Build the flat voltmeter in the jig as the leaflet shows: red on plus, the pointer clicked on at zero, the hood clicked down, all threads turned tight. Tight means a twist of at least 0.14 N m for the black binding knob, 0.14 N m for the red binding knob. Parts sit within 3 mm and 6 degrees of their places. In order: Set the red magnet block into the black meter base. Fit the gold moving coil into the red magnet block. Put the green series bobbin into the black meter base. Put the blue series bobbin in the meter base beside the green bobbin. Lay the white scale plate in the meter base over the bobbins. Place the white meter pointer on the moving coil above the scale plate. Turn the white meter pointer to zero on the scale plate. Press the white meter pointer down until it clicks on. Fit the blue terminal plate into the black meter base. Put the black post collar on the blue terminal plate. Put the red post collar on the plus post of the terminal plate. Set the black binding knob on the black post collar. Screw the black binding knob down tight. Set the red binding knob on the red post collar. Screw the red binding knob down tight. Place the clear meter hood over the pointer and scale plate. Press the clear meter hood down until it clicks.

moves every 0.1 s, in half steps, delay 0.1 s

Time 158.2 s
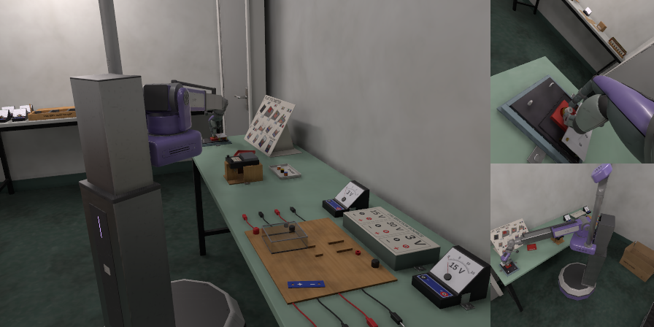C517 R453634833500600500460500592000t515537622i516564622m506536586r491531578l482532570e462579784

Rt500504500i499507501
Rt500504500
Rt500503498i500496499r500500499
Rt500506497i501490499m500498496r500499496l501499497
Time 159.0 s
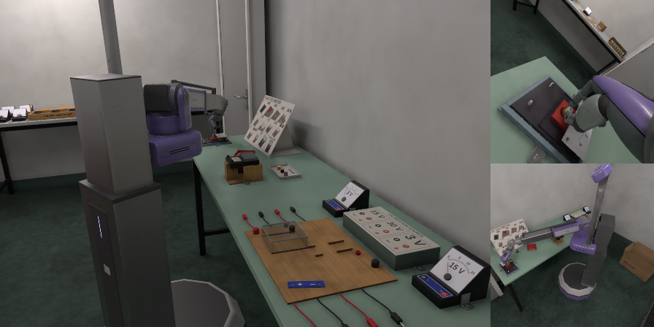C517 R453634833500600500460500592000t516539621i516563622m506534583r491530574l483531565e462579784

R501496497500512500500m500498496r500499496
R498496496500526500500m500499496r500499496l501500497
R498496496500532500500m500499496r500499496
R499498498502532499500m500499496r500500496
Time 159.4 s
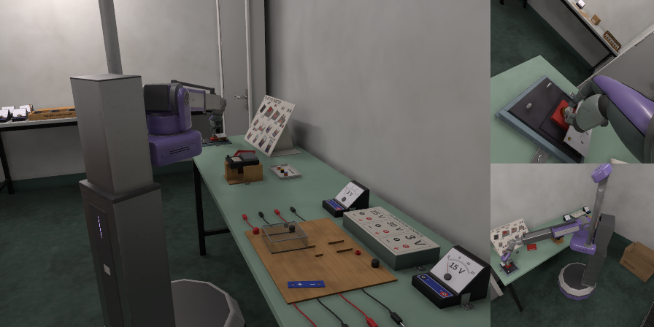C517 R453634832500600500474500596000t515540621i516563622m506533579r492529570l483531561e459579782

R499498498502520499500m500499496
hold
Rt501506498m500500497r500500497
R501498497500500500500
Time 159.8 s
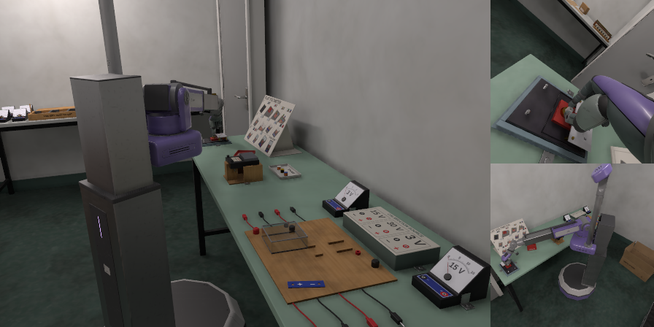C517 R453634832500600500482500598000t515540621i516563622m506533575r492529568l483531560e456579781

hold
Rt501505498
R499496498500502500500
R499496498500512500500
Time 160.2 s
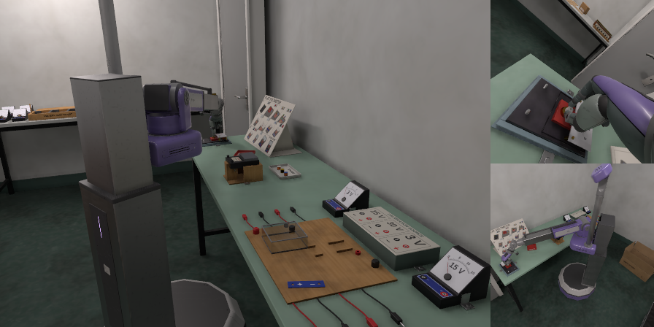C517 R453634832500600500483500599000t516540621i516563622m506533574r492529568l483531560e456579781

R499496498500522500500
R499498498500528500500
R499498498500530500500
R499498498500532500500
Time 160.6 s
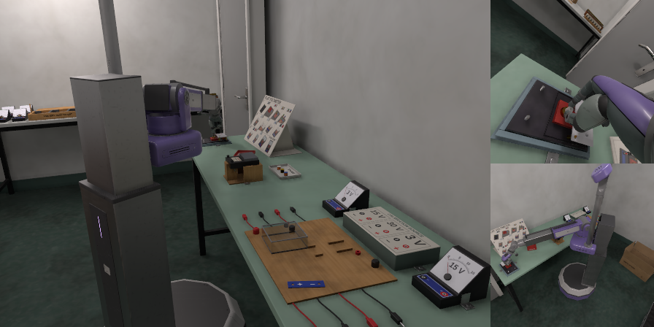C517 R453634832499600500501500600000t516540621i516563622m506533574r492529568l483531560e452579780

R499496498502528499500
R499496498501518497500
Rt501504499i500497500
Rt500501500i500499500r500500499l500500501
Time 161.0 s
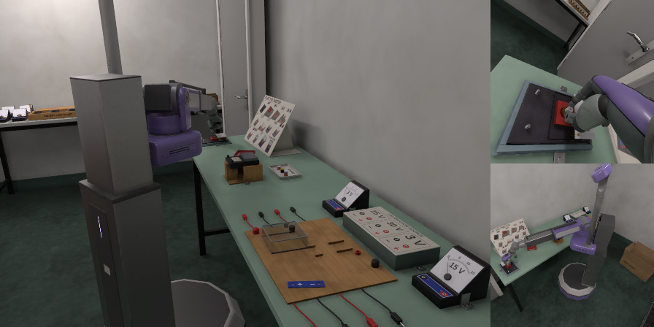C517 R453634832500600500515500599000t516540621i516564622m506533574r492529568l483531560e448579780

Rt500499500i500501500r500500501l500500501
Rr500500501l501500500
Rt500499500i500501500r500500499l501500500
Rt500499500i500501500r500500499
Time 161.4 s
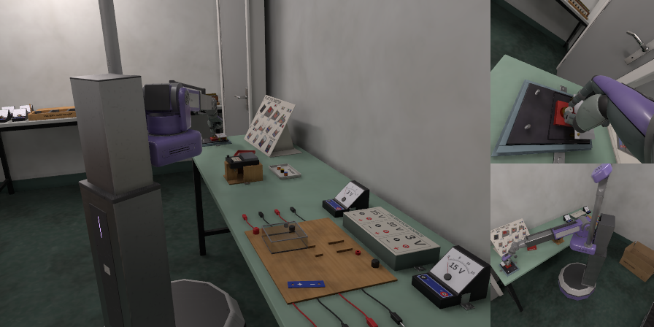C517 R453634832500600500515500599000t515538621i516565623m506533574r492529569l484531560e448579780

Rt500498500i500502500
hold
Rt500496500i500503500m500501503r500501503l500500502
Rt500492500r499501506l499500505
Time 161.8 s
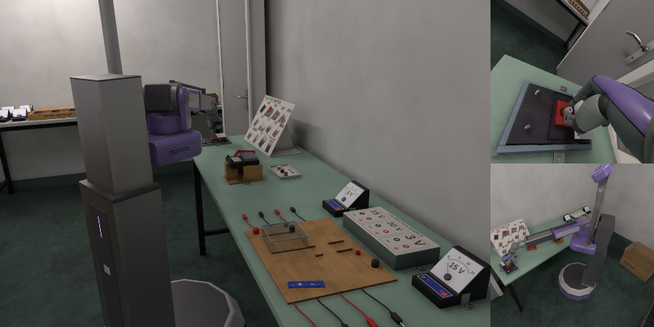C517 R453634832500600500515500599000t515536621i516566623m506533575r492529569l484530560e448579780

Rt500492500i499503500m500500507r499501506
Ri499501500m500501507r499501506
Rm500501506r500501504l500502507
R501494497i500499500
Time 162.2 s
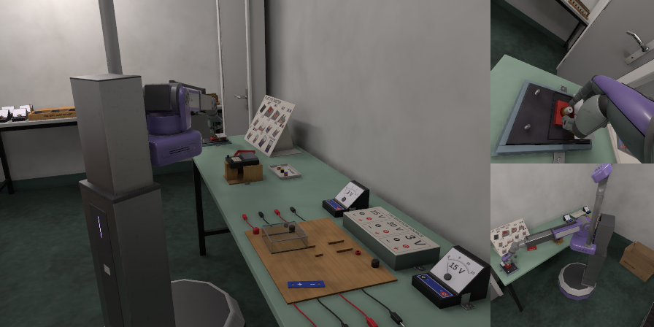C517 R453634832500600500515500599008t515528621i515569623m507534583r491530577l483531566e448579780

R501486497m500501503r500501501
R499472498m500501503
R499462498
R499460498m500501502l500500501
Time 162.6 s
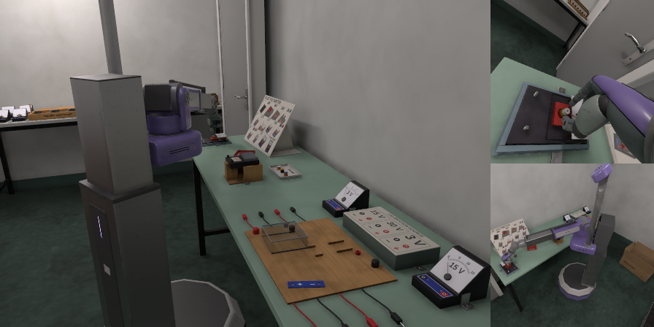C517 R453630832500600500515500599008t515528621i515568623m507535586r491531578l482532570e448575779

R501466497
R501480497
hold
hold
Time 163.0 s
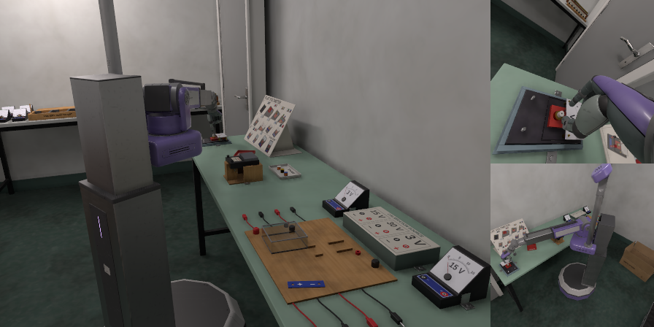C517 R453625832500600500515500599009t515528621i515568623m507536587r491532578l482532570e448572779

hold
R501498497501492502500
R501498497499480503500
R501500497498466501500
R500500500500456500500
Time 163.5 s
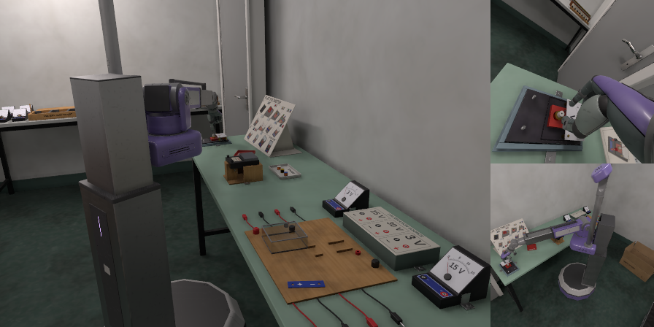C517 R453626832500600500506501600009t515528621i515568623m507536587r491532578l482532570e452572780

R502502499501450502500
R504502498501450502500
R501500497500460500500
R501498497500472500500
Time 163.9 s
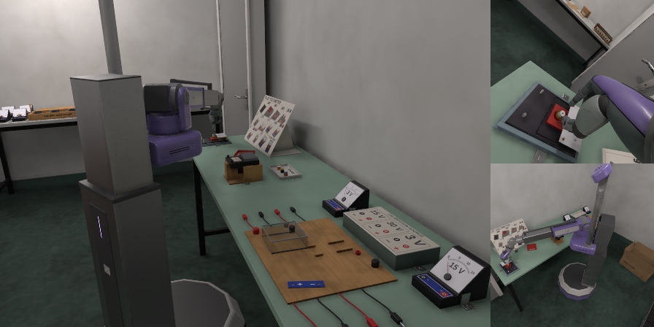C517 R453627832500600500472500596009t515528621i515568623m507536587r491532578l482532570e460572783

hold
hold
hold
R499504498500500500500
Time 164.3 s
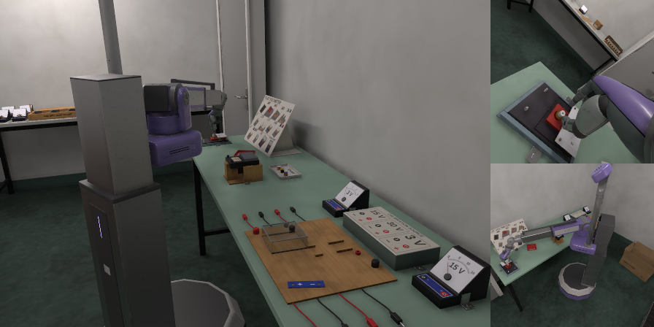C517 R453627832500600500464500593009t515528621i515568623m507536587r491532578l482532570e461572784

R499512498
R498520496
R500524496
R501522497
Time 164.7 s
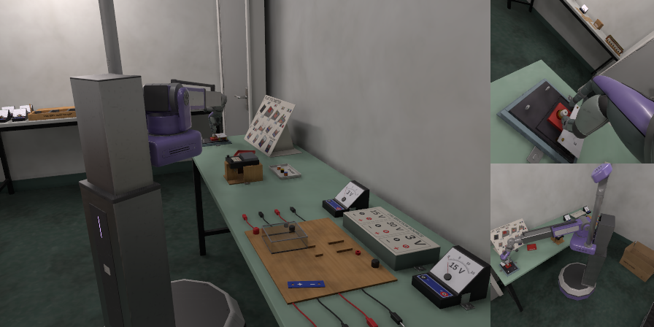C517 R453631832500600499463500593009t515528621i515568623m507536587r491532578l482532570e461576784

R501518497502498499500
R499512498
R499508498
hold
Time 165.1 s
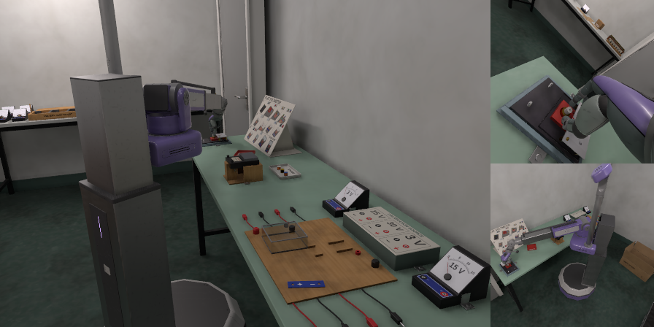C517 R453634832500600500463500593009t515528621i515568623m507536587r491532578l482532570e461579784

hold
Ri500502500
Rt500504500i500498500
Ri500498500
hold
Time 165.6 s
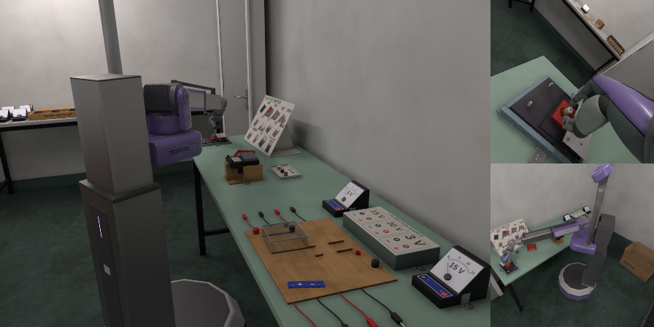C517 R453634832500600500463500593006t515531621i515567623m507536587r491532578l482532570e461579784

Rt500503501i500497500
Rt499503501
Rt499503500
Rt500505500i501496500
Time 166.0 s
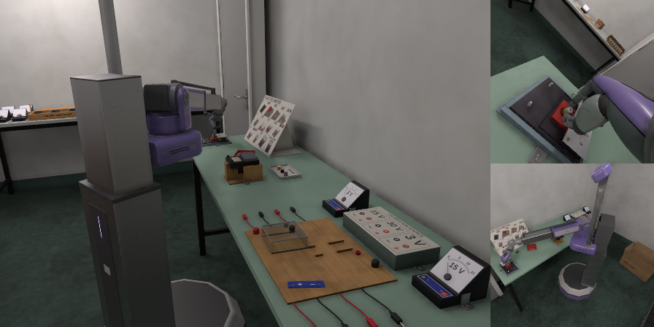C517 R453634832500600500463500593001t515534622i515564622m507536587r491532578l482532570e461579784

Ri500495499
Rt500504500i500495499
Rt500501499i500499500
Rt501505497i501495499m500500498r500499498l500500499
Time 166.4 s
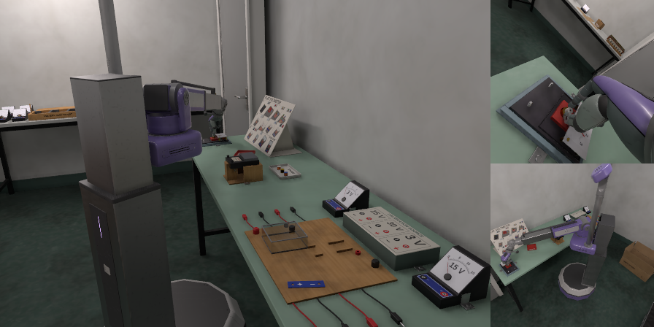C517 R453634833500600500463500593000t515537622i516562622m507536587r491532578l482532570e461579784

R501498497500502500500t501507497i501493499m500498496r500499496l501499497
R501498497500514500500m500498496l501499496
R498498496500526500500t500505499m500498496r500499496l501499496
R498496496500532500500m500498496r500499496l501499496
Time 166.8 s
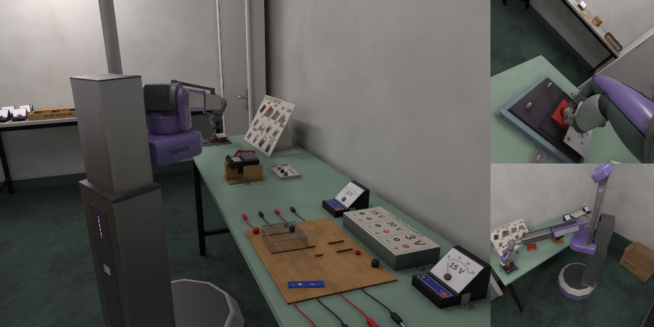C517 R453634832500600500471500596000t515538622i516561622m507534583r491530575l483531566e459579783

R500496496500532500500m500498496r500499496l501500497
R501496497500532500500t501506498m500499496r500499496l501500497
R499498498502532499500m500499496r500499496
R499498498502532499500
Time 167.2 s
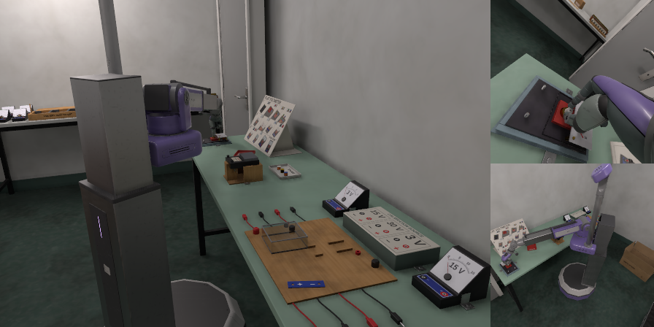C517 R453634832500600500494500600000t515537622i516560622m507533579r492529571l483530562e454579780

R498498496500530500500m500499496r500500496l500501499
R499496498500518500500
hold
hold
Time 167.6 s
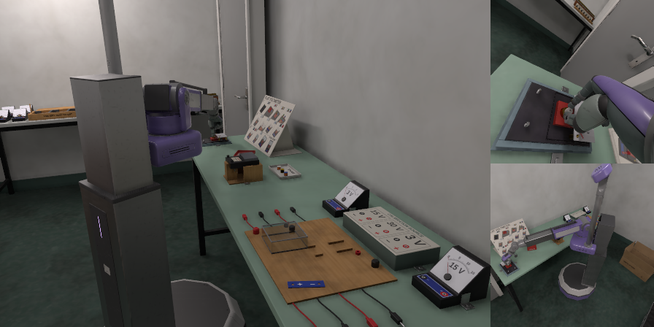C517 R453634832500600500508500600000t515537622i516560622m507532575r492529568l483531560e450579780

hold
Rt500503499i500498500
Rt501500500i501500500r500500501
Rt500499500i500501500r500500501
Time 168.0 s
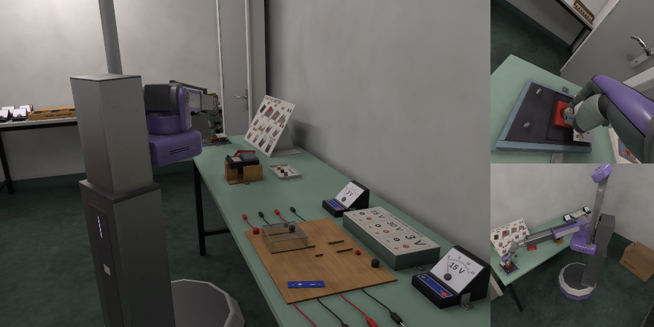C517 R453634832500600500508500600000t515537622i516561622m507532575r492529568l483531560e450579780

Rr500500499
Rt500499500i499501500r500500499
Rt500499500
Rt500495500i499505501m500500501
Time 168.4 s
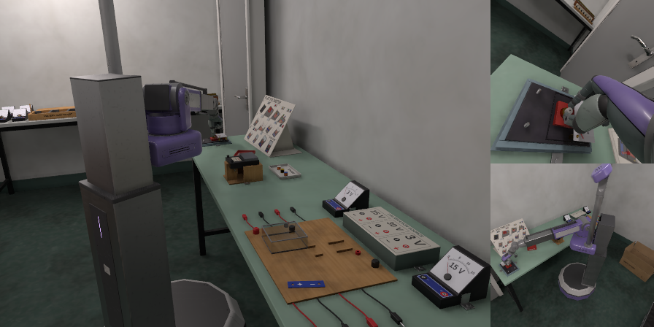C517 R453634832500600500508500600000t515535622i516562622m507532575r492529569l483531560e450579780

Rt500492500i499506501m500502506r500501503l500500504
Rm500502507r500500505
Ri500502500m500502506r500500505
Rm500502506r500500504l500500505
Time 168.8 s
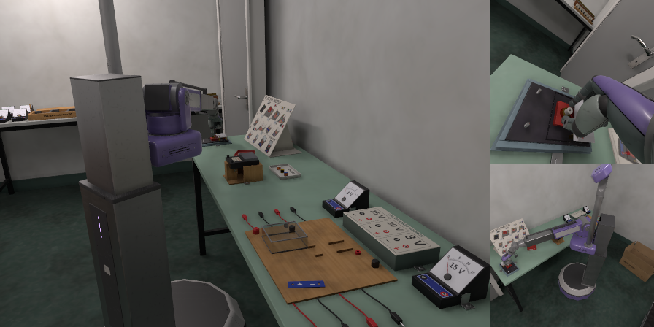C517 R453634832500600500508500600008t515528622i515568623m507534582r492530573l483531564e450579780

Rm500501503r499502504l499501506
R501496497m500501503l499501506
R501492497m500501502l500501502
R500480496r500500501l500501502
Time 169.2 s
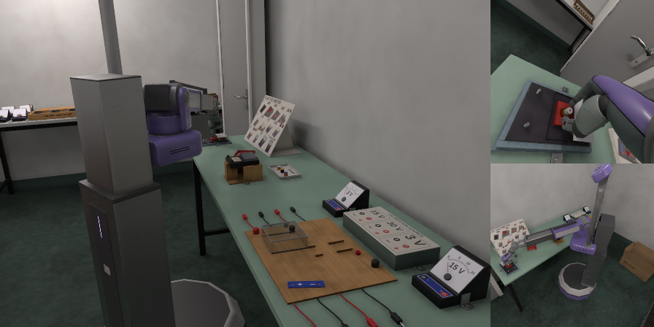C517 R453634832500600500508500600009t515527622i515567623m507535586r491531578l482532569e450579780

R498466496
R499458498
R500460500
R501474497
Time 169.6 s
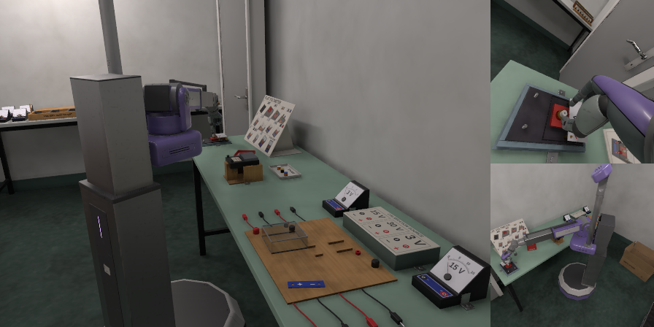C517 R453627832500600500508500600009t515527622i515568623m507536587r491531579l482533570e450573779

hold
R501494497
hold
hold
hold
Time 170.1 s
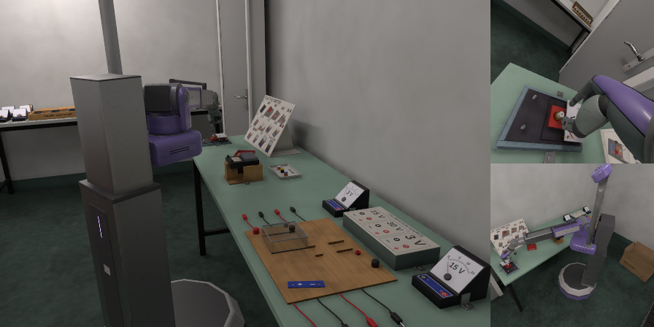C517 R453625832500600500508500600009t515527622i515568623m507536587r491531579l482533570e450572779

R499498498500510500500
R499498498500520500500
R499500498500532500500
R499502498500542500500
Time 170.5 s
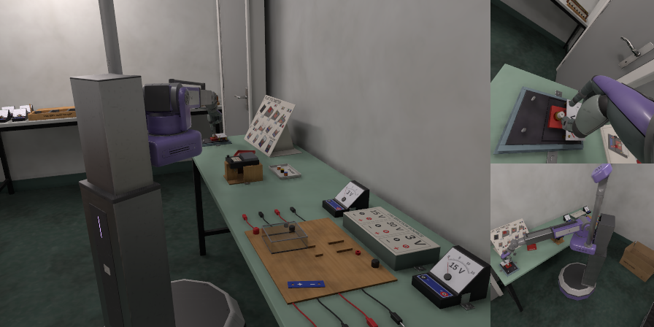C517 R453626832499600500521500598009t515527622i515568623m507536587r491531579l482533570e447572779

R499502498499548498500
R497500499501548497500
R499500498502538499500
R499500498500526500500
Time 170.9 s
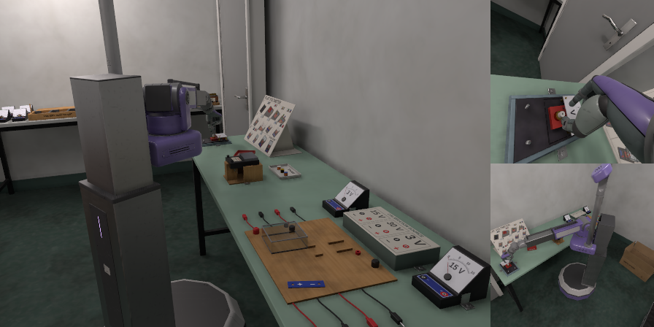C517 R452626832500600500550500587009t515527622i515568623m507536587r491531579l482533570e439572781

R501500497500514500500
R502498499500506500500
hold
hold
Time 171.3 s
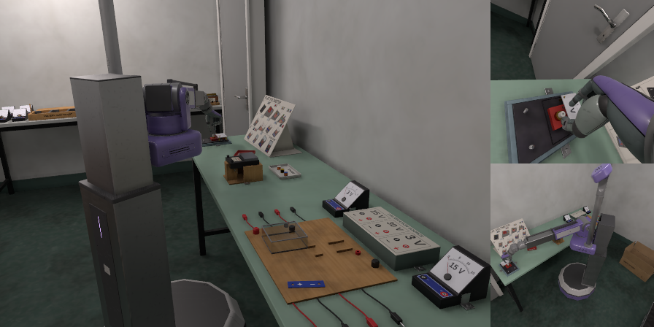C517 R453627833500600500556500583009t515527622i515568623m507536587r491531579l482533570e438573782

hold
R498502496
R498510496
R499518498
R501524497
